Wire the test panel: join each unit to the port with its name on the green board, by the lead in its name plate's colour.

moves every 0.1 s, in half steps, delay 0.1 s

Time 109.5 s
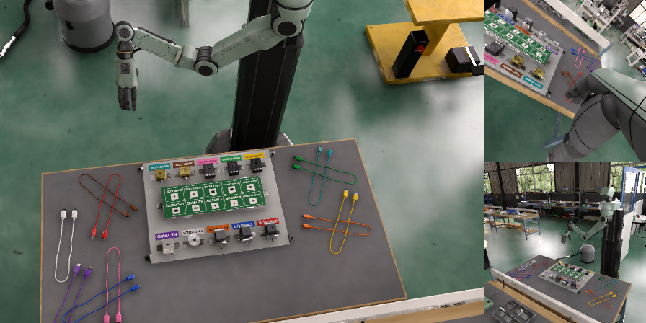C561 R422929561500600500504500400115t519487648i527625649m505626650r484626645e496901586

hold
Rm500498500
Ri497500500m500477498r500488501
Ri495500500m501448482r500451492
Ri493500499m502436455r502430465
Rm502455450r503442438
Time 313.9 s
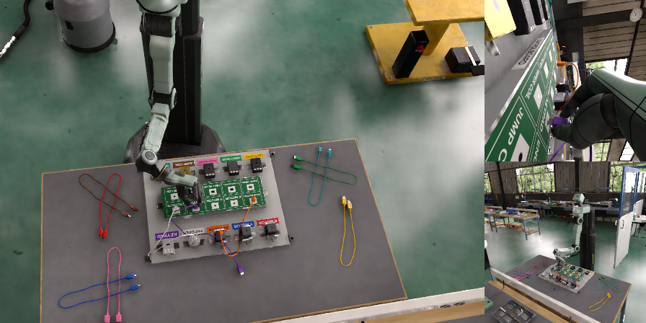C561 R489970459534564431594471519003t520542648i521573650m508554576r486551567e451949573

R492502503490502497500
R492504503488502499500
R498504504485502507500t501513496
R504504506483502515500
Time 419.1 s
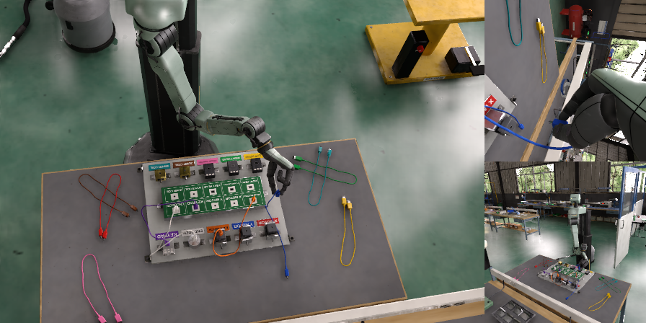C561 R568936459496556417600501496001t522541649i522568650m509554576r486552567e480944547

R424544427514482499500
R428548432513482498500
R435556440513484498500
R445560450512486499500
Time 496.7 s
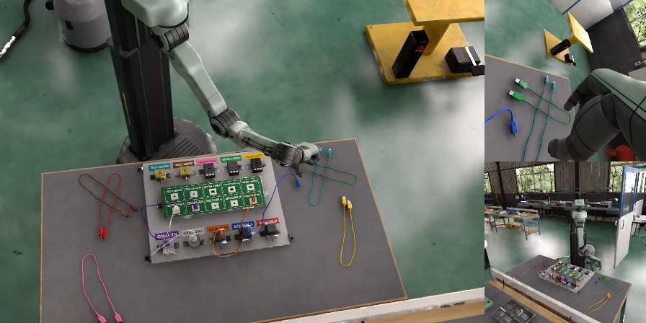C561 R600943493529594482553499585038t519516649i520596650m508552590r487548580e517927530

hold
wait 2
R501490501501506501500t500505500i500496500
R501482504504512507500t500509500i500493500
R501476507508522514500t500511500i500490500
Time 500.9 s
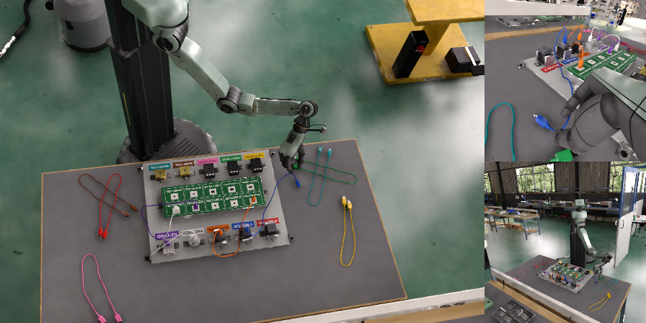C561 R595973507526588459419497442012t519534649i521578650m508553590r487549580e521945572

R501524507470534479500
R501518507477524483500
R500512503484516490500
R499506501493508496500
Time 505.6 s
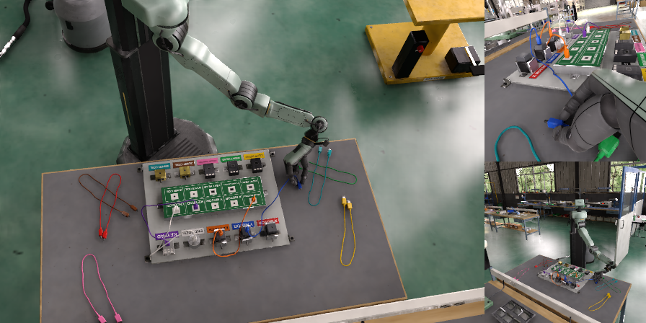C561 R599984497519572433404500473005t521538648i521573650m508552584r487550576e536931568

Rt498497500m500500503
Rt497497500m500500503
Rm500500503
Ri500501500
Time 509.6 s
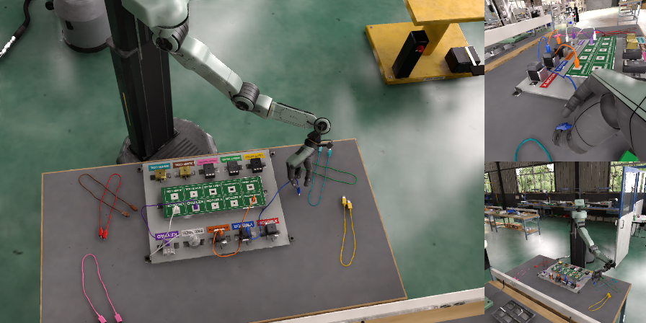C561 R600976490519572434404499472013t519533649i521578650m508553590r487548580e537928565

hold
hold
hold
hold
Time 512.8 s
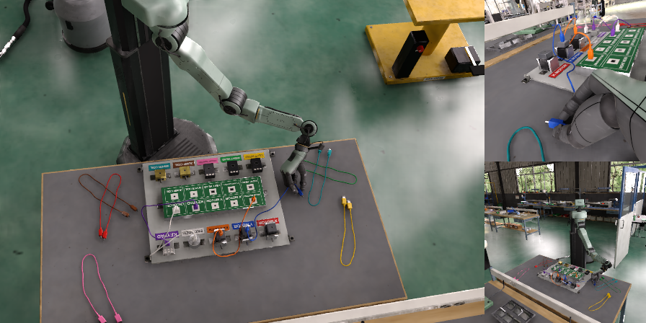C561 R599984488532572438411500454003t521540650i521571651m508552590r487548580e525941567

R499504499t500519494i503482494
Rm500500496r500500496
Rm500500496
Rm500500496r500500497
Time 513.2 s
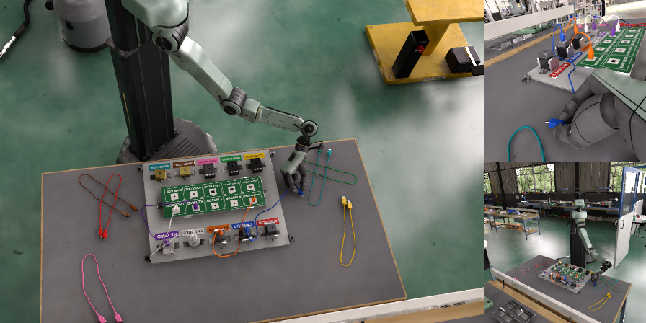C561 R599984488532572439411500454001t521541649i522569650m508552585r487548575e525941567

Rm500500496r500501497
hold
Rm500500496r500501497
hold
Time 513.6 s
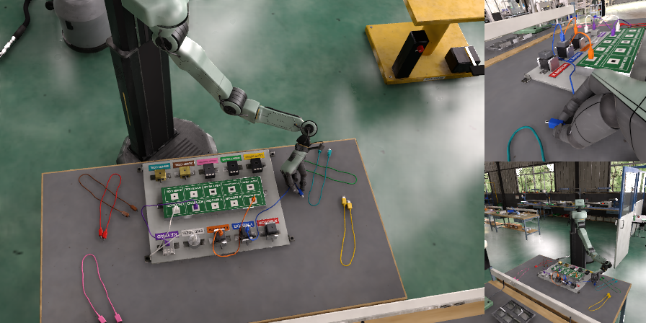C561 R599984488532572439411500454001t521540649i522568650m508552580r487549571e525941567

R499502499m500501497r500501497
R499496499
R497484500500498503500
R496462499497492506500t501514496i502489496m500501499r500501499
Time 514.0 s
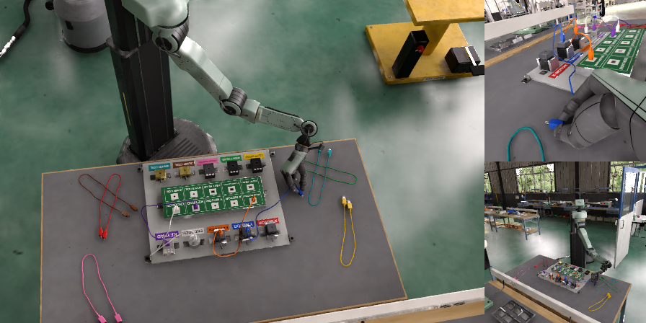C561 R599983488532572439411500454001t519541649i522568650m508553577r487551568e525941567

R492444497494484514500t501510497i501493498
R483434494490474524500t501511497i501492498
R473430493489466531500t502513497i502490497
R463432489487462535500t502514496i502488496
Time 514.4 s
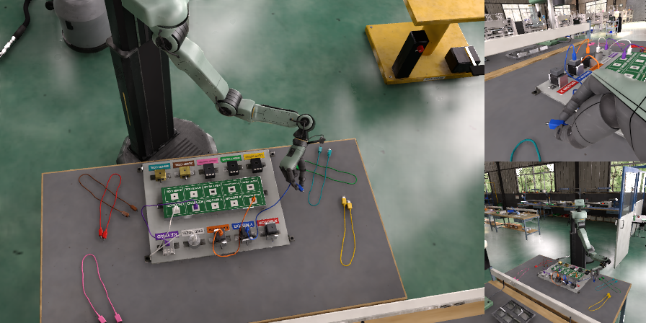C561 R596970487532574440421486441002t519540649i521569651m508554576r487551567e521945568

R456436487484462538500t502516495i502486495
R449442486483460537500t502518495i502485495
R445450484484460535500t503519494i503484494
R439456481486460537500
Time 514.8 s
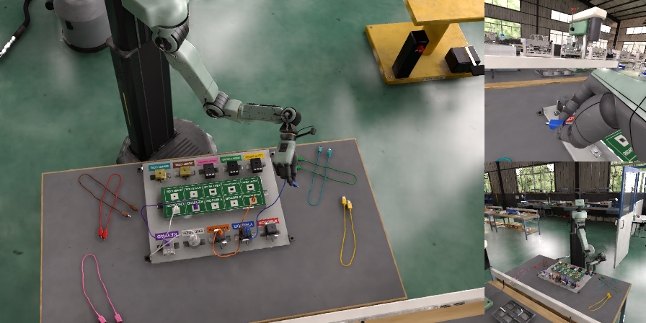C561 R586957484528576442450460423001t518541649i522568650m508554576r487551567e508954571

R435460480486460537500t503519494
R432466480484460535500
R432472483484462535500
R434478481486462534500
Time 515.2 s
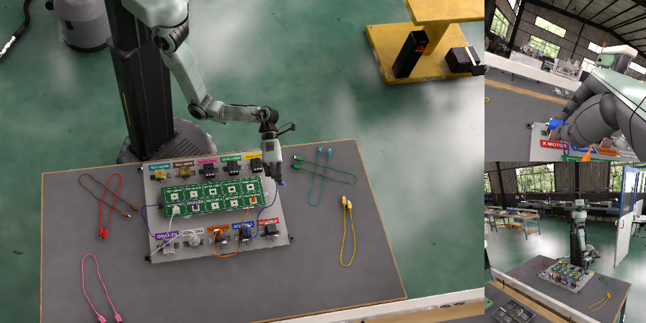C561 R571948480524578442488443419001t518541649i522568650m508554576r487551567e491962573

R436484481487464532500
R438488483489466531500
R441490483487468530500
R442492484489468528500
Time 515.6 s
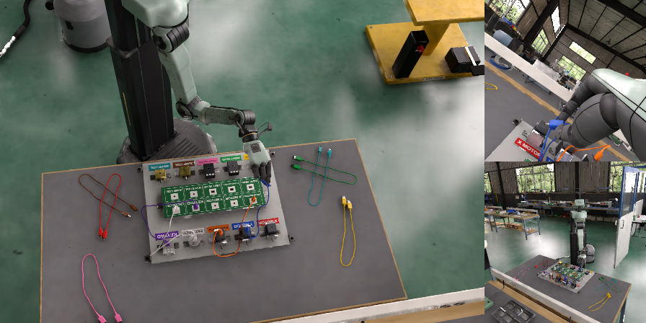C561 R557945476521578441525438426001t518541649i522568650m508554576r487551567e478965575

R443496486489470528500
R445498484489470528500
R445502484490470530500
R443504486490470530500
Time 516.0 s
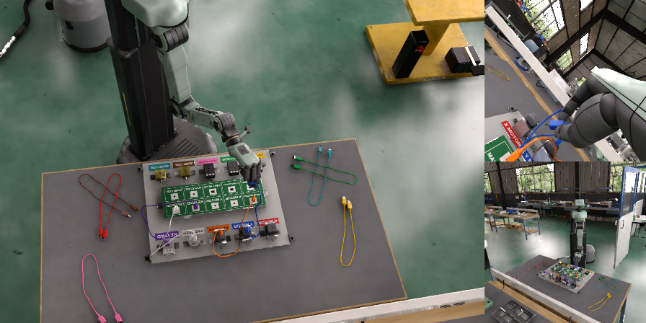C561 R544944472518577439555441441001t518541649i522568650m508554576r487551567e470967576

R443508486490468530500
R442510484490468530500
R441514483490466530500
R438520483490464532500
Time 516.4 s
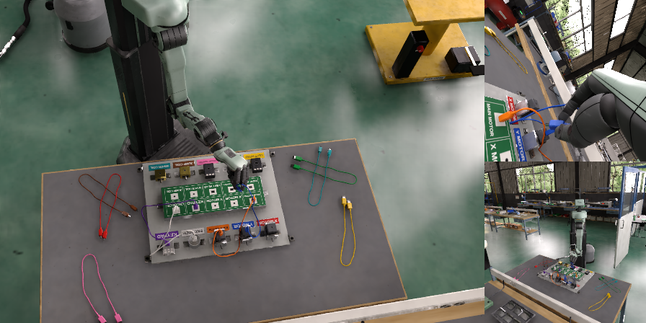C561 R531946469516576437579452462001t518541649i522568650m508554576r487551567e466967575

R438526483487464535500
R439536484487462535500
R443544486489460537500
R455552489489462537500
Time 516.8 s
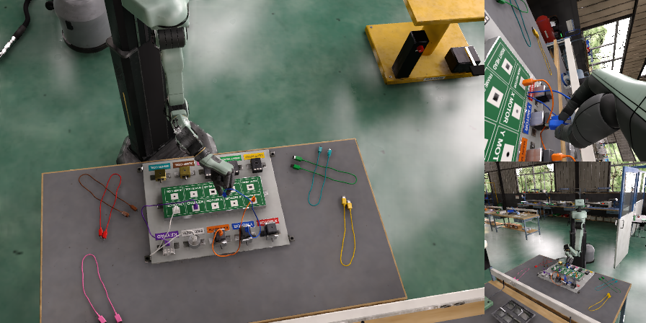C561 R517953465515573434596473492001t518541649i522568650m508554576r487551567e464966570

R468556490489466534500
R480546494493474527500
R490530499496484518500
R497514500497492508500t503517495i501486495
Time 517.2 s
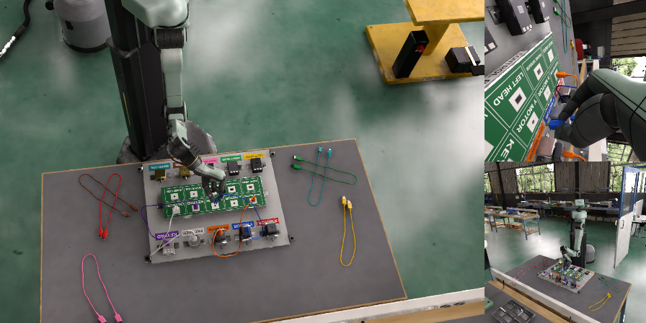C561 R511963463515571432599495516001t518541649i522568650m508554576r487551567e463965566

Rt503512497i501491497m500500499
R500500500t503510497i501493498
Ri501492498m500499500r500500501
R500500500503500500500
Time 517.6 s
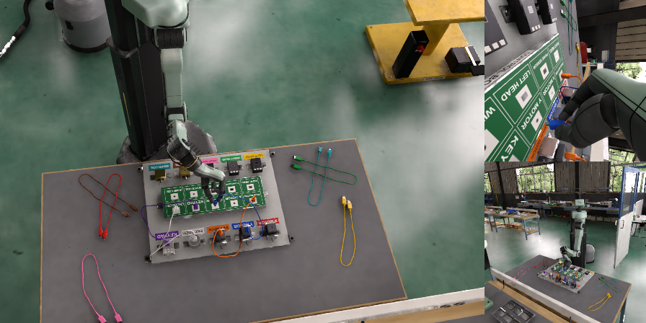C561 R511964463515571431598498519001t518541649i522569651m508554575r487551567e463965566

R500504500513500501500i501490497m500500501
R501508499521500501500
R501510496525500503500
R500510497525500503500
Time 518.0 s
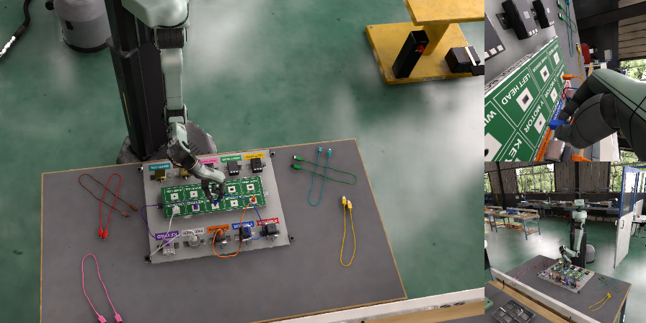C561 R511966463514578440598496518001t518541649i521569651m508554576r487551568e463964562

R500508500516500501500
R500506500
R500504500
R500506500
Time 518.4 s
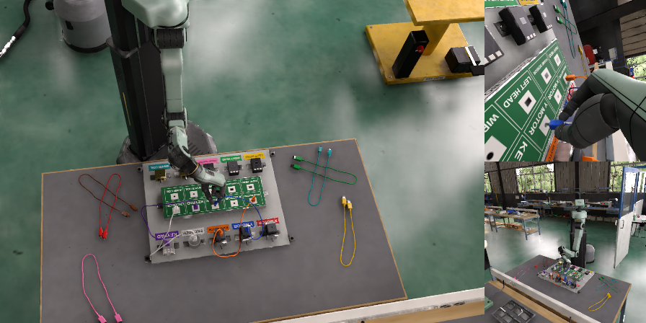C561 R511968463513584447598496518001t518541649i521569651m508554576r487551568e464963556

R500506500t501511498r500500499
R500506500
hold
Rt502511497i502489497
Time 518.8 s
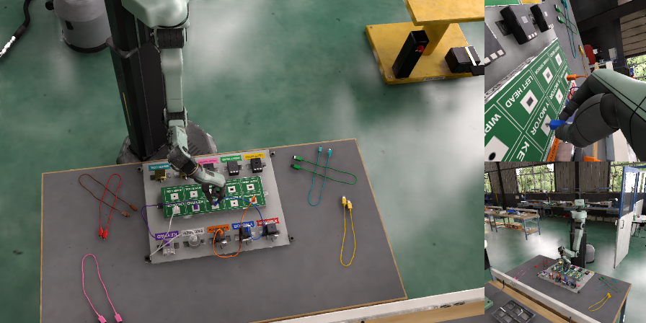C561 R511969463513584447598496518001t517541650i521569651m508554576r487551567e464963557

Rt503513496i502487496
Rt503514496i502486495m500500499
Rt504517494i503482493
R499504501t504519494i503481493
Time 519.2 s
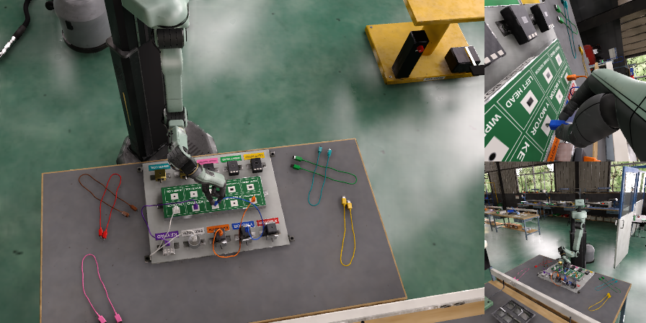C561 R511969463513584447598496518001t516542649i521569651m508554576r487551567e464963557

R497506500t504521493i503481492
R497508500
R497510500
Ri503481493
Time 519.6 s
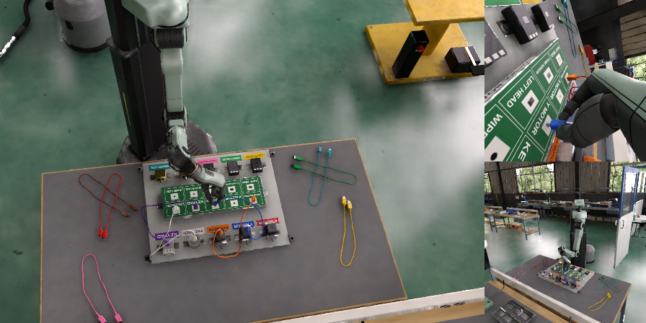C561 R511969464514584447598496518000t516542649i522569650m508554576r487551567e464963557

R497508500
hold
hold
R497504503t506519494
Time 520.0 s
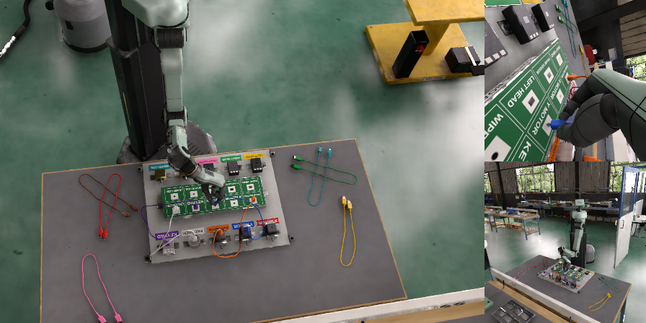C561 R511969464514584447598496518000t515543649i521569650m508554576r487551567e464963558

R497500506
R497502506
R497502503
R499502499
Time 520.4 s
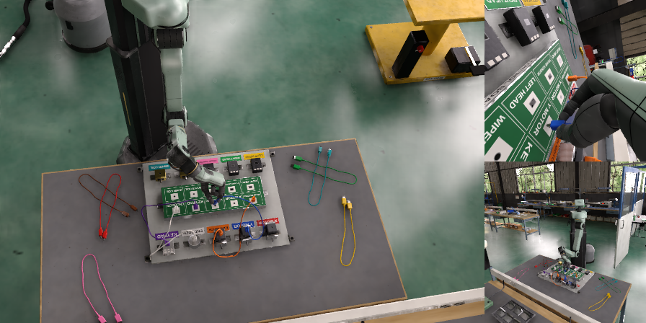C561 R510969465513584447598496518000t516542649i521569650m508554576r487551567e463963558

R503502494
R506502492
R506502492
R503504497
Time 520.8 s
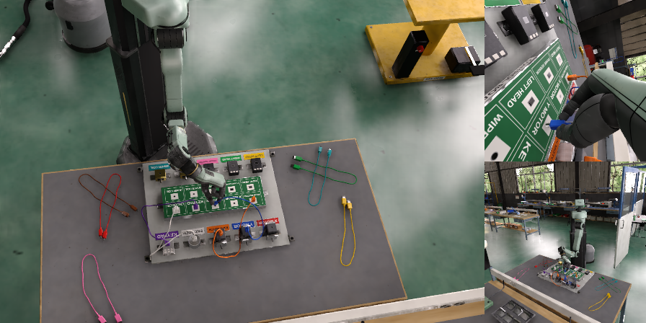C561 R511969463513584447598496518000t516542649i522569650m508554575r487551567e464963557

Rt506514496i503486495
R499504504t506516495i503484494
R496506504t506518495i503482494
R497508506t507520494i503480493
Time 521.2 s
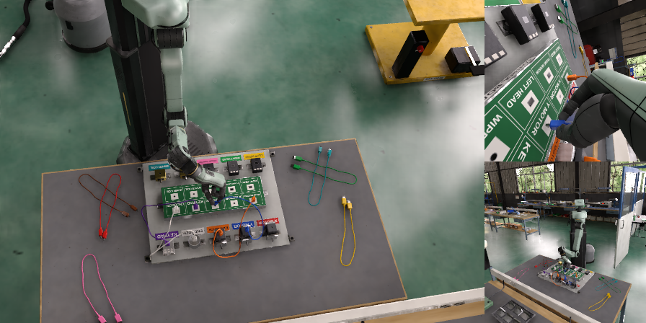C561 R511969464513584447598496518000t516542649i522569650m508554575r487551567e464963557

R497508506
Rt507519494
R499508501
hold
